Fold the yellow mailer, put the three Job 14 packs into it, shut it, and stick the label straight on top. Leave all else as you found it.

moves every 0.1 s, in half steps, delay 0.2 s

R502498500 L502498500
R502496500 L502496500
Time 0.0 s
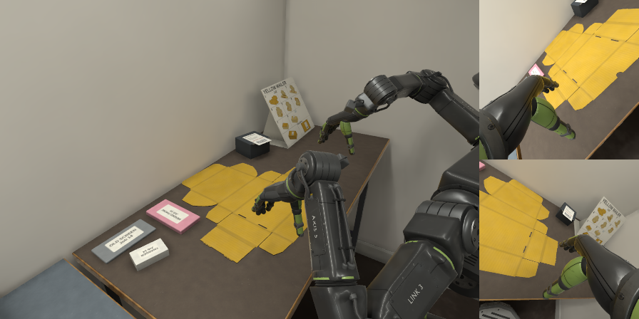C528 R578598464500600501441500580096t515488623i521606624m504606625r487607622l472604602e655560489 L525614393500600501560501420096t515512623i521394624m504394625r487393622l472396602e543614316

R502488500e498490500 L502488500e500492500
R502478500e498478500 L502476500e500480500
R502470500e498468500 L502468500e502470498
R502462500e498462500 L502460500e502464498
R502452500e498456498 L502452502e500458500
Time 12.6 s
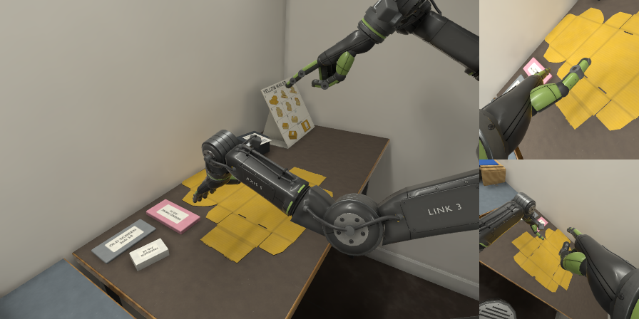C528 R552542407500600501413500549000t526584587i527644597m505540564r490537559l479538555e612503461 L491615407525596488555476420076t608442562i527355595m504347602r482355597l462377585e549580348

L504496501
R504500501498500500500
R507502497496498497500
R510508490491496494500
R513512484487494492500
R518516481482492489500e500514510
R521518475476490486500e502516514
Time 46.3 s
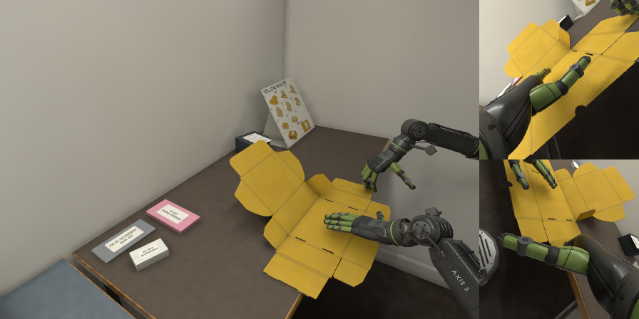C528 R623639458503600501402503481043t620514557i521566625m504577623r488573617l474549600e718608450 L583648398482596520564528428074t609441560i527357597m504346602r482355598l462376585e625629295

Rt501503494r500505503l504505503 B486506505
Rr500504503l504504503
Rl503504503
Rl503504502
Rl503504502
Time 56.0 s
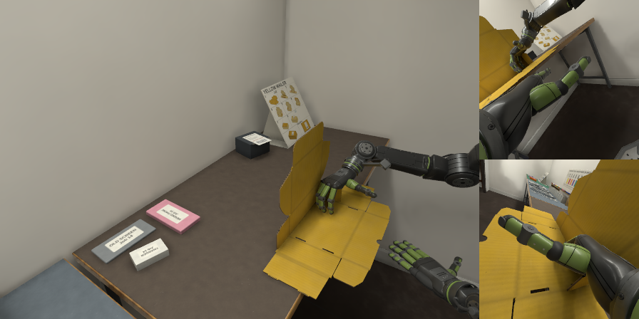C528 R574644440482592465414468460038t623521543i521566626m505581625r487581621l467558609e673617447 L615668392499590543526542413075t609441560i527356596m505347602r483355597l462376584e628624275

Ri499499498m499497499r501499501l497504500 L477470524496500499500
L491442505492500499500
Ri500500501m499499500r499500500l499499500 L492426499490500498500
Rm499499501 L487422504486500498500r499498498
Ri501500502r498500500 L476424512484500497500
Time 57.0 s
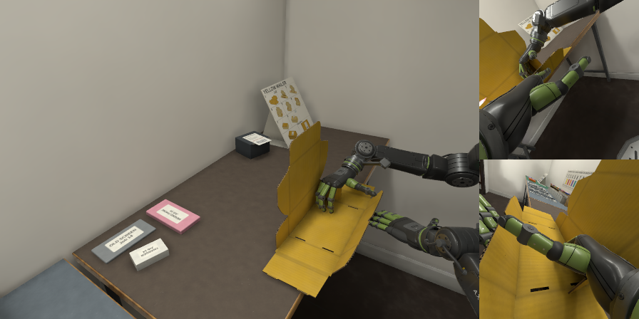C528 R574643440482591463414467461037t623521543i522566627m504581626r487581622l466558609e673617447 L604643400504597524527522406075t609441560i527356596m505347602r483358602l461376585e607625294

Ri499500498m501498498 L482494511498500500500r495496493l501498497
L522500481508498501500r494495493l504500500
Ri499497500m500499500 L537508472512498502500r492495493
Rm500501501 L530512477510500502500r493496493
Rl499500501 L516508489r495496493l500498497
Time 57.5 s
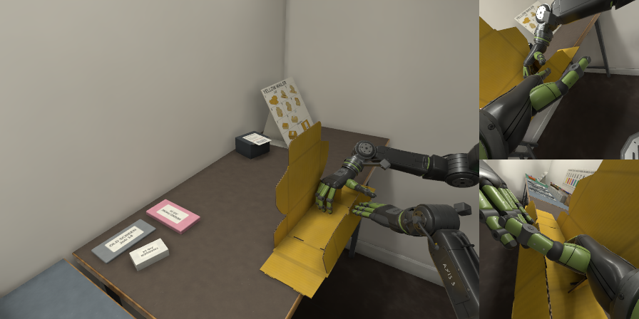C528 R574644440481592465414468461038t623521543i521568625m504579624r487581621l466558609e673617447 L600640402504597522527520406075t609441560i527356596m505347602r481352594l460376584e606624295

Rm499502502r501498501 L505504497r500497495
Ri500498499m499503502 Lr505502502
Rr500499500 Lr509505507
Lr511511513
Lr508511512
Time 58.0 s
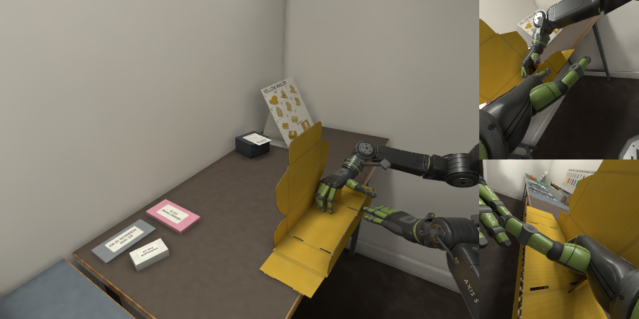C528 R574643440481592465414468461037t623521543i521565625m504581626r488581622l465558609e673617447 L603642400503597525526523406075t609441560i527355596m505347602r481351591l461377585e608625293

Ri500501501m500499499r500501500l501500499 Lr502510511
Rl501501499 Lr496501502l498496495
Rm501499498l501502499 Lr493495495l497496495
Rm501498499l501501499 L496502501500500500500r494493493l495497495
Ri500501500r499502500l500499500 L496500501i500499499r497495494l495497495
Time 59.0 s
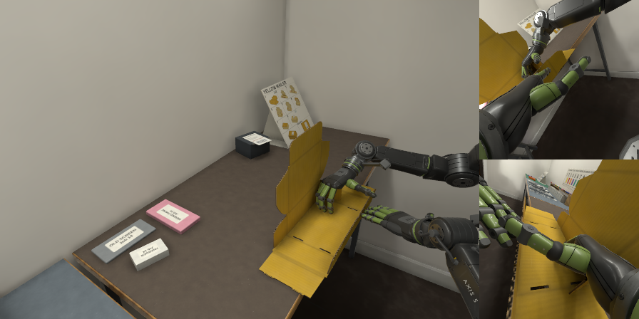C528 R574644440482592465414468461037t623521543i522567625m505579624r487582621l466558608e673617447 L603642400503597525526523406075t609441560i527355595m505347602r483355598l456374581e608625293

Rt495491518m497505503r501497501l498499501 Lr499500499l506495493
Rt494489522m497506503r500499500 Li500501501l507499498
Rt493490521m498507503r500500499l499500500 Li500501501l506504507
Rt492492518m500506501l500501499 Lr500499499l501507510
Rt491493518m502505500l501502499 Lr500500501l498506508
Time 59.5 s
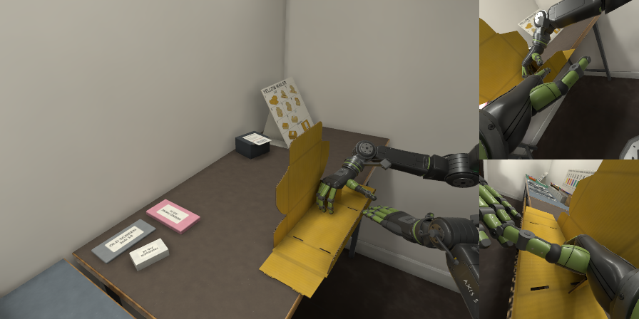C528 R574643440481591464414467461047t619512559i522567626m503581626r488580622l465558610e673617447 L603642400503597525526524407075t609441560i527356596m505347602r482356598l464370575e608625293

Rt492495517m503503499l502502499 Lr500502503l497503504
Rt491497517m502497498l502501499 Ll498501501
Rt490499519m500495498l501499499 Lr500500501
Lr500498498
hold
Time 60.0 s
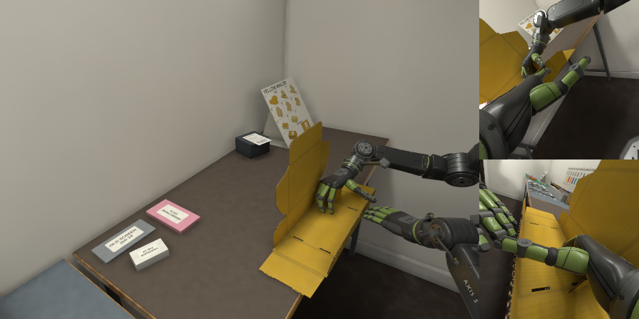C528 R574643439484591463413469462053t616507563i522567626m505584625r488581621l467560608e672616448 L603642400503597525527524407074t609441560i527357597m505347602r482358600l462377585e608625293

Lr500499498
hold
hold
L504500489
L505500472
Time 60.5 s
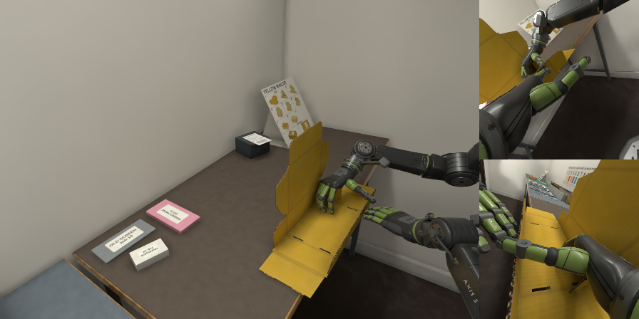C528 R575643439485591463413470462050t616509565i522567626m504581625r488581621l467558608e672616448 L603642400503597525527524406074t609441560i527357597m505347602r483356598l462377585e608625293

L487500445
L468500425
L473500446
hold
L498500502
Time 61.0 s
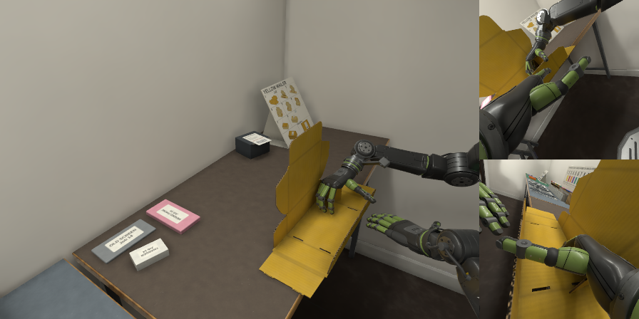C528 R575643439485592463413470462050t616509565i522567626m504581625r488581621l467558608e672616448 L600642387503597525526524407074t609441560i527357597m505347602r483355597l462377585e607620278

hold
hold
hold
L506502523
L514504547502502500500
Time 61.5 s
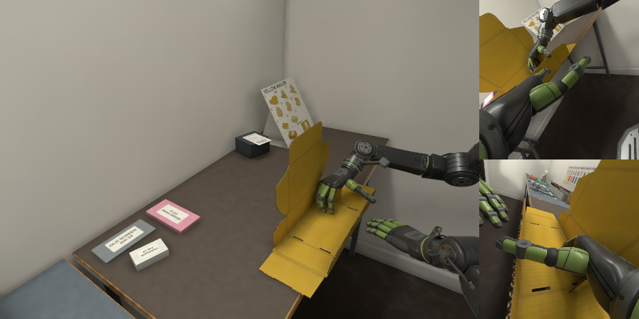C528 R575643439485592463413470462050t616509565i522567626m504581625r488581621l467558608e672616448 L600642387503597525526524407074t609441560i527357597m505347602r483355597l462377585e607620278

L517504556502504500500
L516504549500504500500
L504500533
L493496517
L486494510498500500500
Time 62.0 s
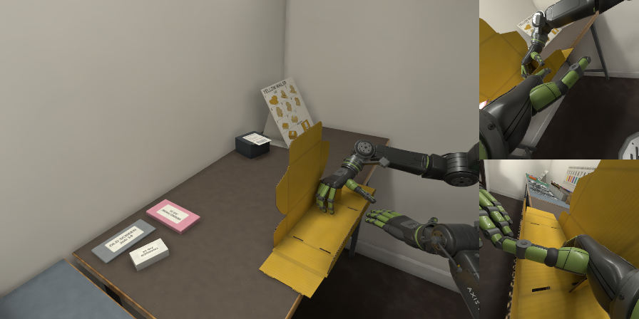C528 R575643439485592462413470462050t616509565i522567626m504581625r488581621l467558608e672616448 L603643399503597526524524406074t609441560i527357597m505347602r483355597l462377585e608624290

L486494508
L491496506
Lr498498498
Lr496497497
L496500501r494496496
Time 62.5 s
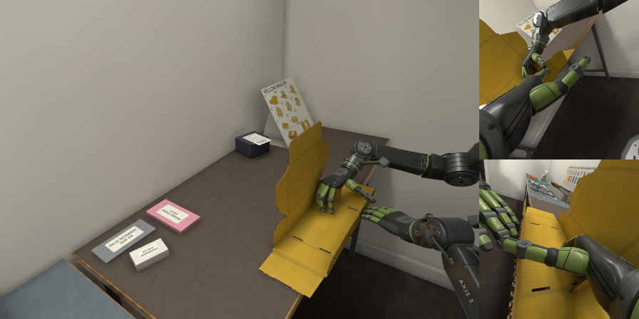C528 R575643439485591462413470462049t616510566i522567626m504581625r488581621l467558608e672616448 L602642400503597525524524406074t609441560i527357597m505347602r484357600l462377585e606624292

Rm500499501l499500501 Lr493495494
Rr499499501 Lr492494491
Rr498499501
Rl499499501 L491498503r494496493
Rr498499501 L491498505r495495493
R503522496 L489498504r496495493
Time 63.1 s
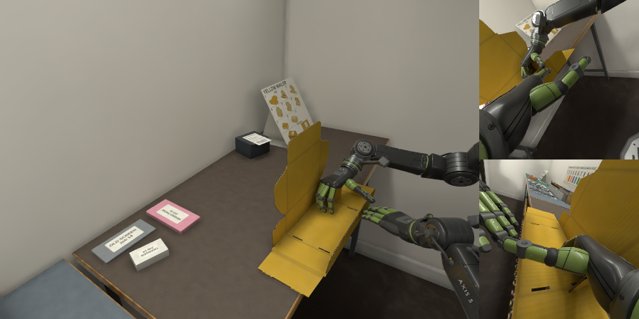C528 R574643439485591462413470462048t615511567i522567626m504580625r487581622l466559609e672616448 L602642400504597525524523406074t609441560i527357597m505347602r481356599l462377585e606624293

L489498506r498495493
Rr502501499l500501499 Lr499495493
Rr503501498 L493500503r499495493
Rr504502497l500502499 L499500492r499495493
Rr501501499 L500498476r498495492
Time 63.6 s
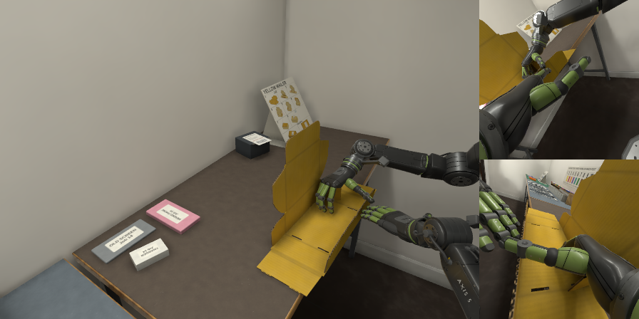C528 R574643439485591462413470462046t615512568i522567626m504580626r487581622l466558609e672616448 L601642400503597525524524406074t609441560i527357597m505347602r483357599l462377585e606624293

Rr499500501 L485498447r498496493
Rl500500501 L468500425498500498500r499500500
Rl500499501 L475500447r501502504
Rm500500499r499499500 L489500480r501504506
Rl500498501
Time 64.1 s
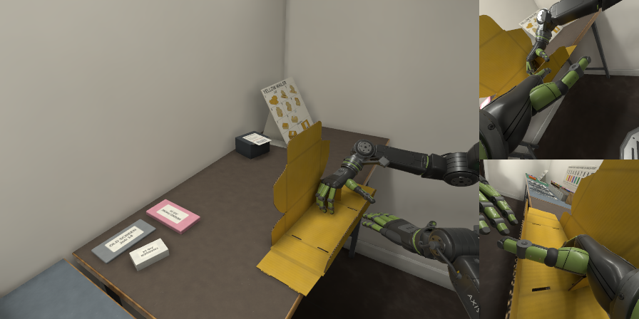C528 R575643439486592462412470462048t615510567i522567626m504580625r488581621l466559609e672616448 L597642388503597525524523406074t609441560i527357597m505347602r481352592l462377585e604619279

hold
Rm500500501l499497500
Lr500500501
L485498483
L460490452
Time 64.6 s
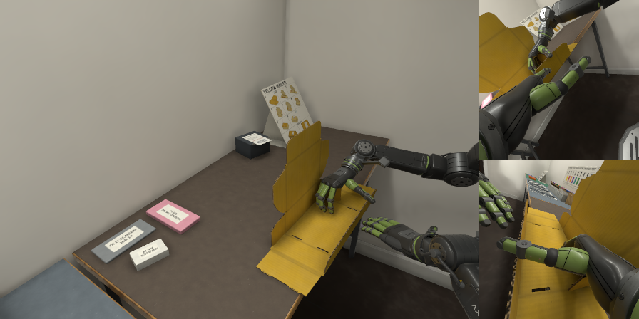C528 R574643439485591463413470462049t615510567i522567626m504580625r487581621l466558610e672616448 L597642387504597525524523406074t609441560i527357597m505347602r482355597l462377585e604619279

L443484429498498500500
L439480422496496497500
L441476421493494495500
L444474423489492494500
L444472423487490492500
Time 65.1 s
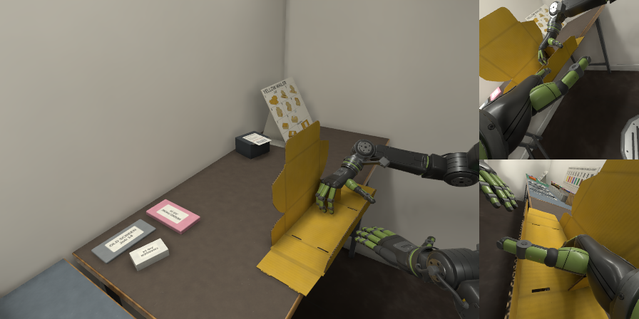C528 R574643439485591463413470462049t615510567i522567626m504580626r487581621l466557610e672616448 L585638371504597523526521406074t609441560i527357597m505347602r482355598l462377585e597604260

L444470425487488492500
L444472427485488493500
L442474435485488491500
L439482457485488491500
L437492491485488493500
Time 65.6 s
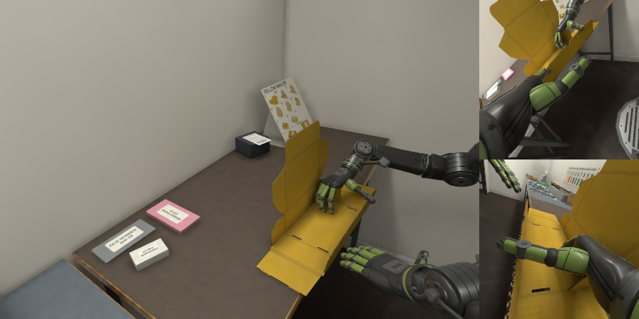C528 R574643439485591462413470461049t615510567i522567626m504580626r487581621l465557609e672616448 L570630349509599512537508407074t609441560i527357597m505347602r482355598l462377585e592583246

L431504524485488493500
L427512554487488494500
L427516570487490494500
L426518574485490493500
L426518574487488496500
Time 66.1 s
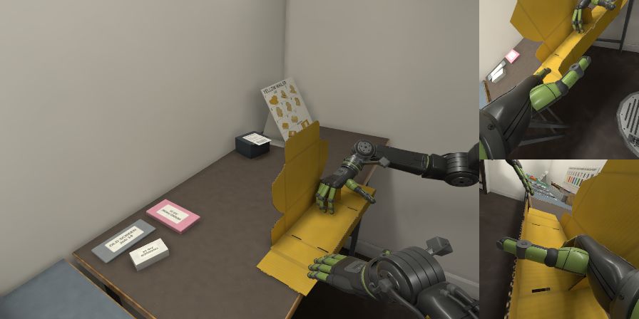C528 R574643439485591463413470461049t615509567i522567626m504580626r487581621l465557609e672616448 L552630352516599502547494412074t609441560i527357597m505347602r482355598l462377585e582593263

L426518574487488496500
L426520572487488496500
L424520572487488496500
L442522555490490496500
L473528528
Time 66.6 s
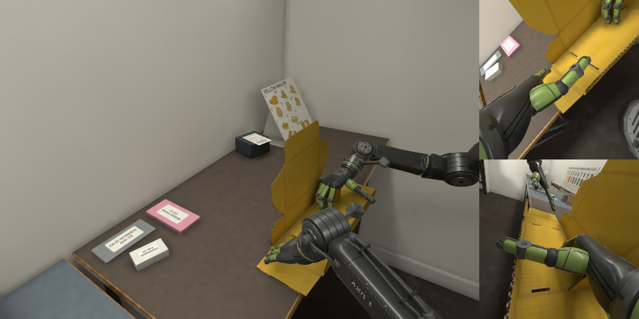C528 R574643439485591463413470461049t615509567i522567626m504580626r487581621l466557609e672616448 L532635371524597491555479419074t609441560i527357597m505347602r482355598l462377585e570595294

L495536505
L500536498
L507526493
L519518485m498501502e506506475
L524512480m497505505r501501500
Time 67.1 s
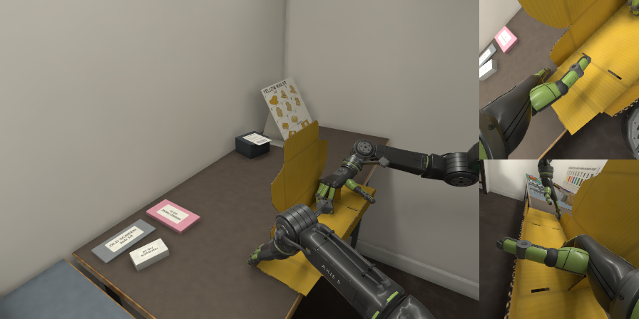C528 R574643439485592463413470461049t615509567i522567626m504580626r487581621l466557610e672616448 L527642377526596490557477421075t609441560i527357597m506345600r482355597l462377585e570597299

L524508482m497508509r501502502
L523508484m498507509r501503502
L521508483m499512513r501503504
L517508485m501514514r501505506
Lm503510511r501506508
